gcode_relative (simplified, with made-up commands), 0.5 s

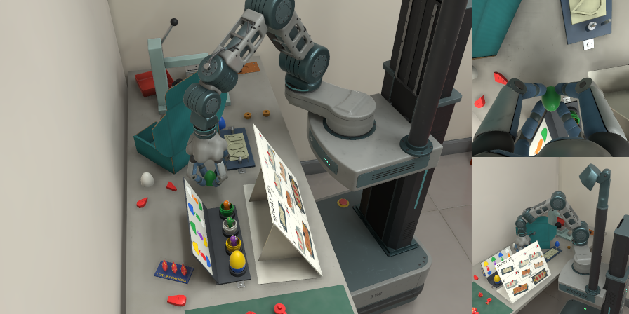R 510 26 67, 1 0 -100, -35 94 0, 31, tips 0 -23 157, 25 0 157, 0 27 157, -25 0 157. Base. Camera 727 990 1026, -22 -71 -67, -94 33 -4

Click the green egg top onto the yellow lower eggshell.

G91 G1 X-4.2 Y79.3 Z39.8 A0.2 B0.0 C5.5 S16.2
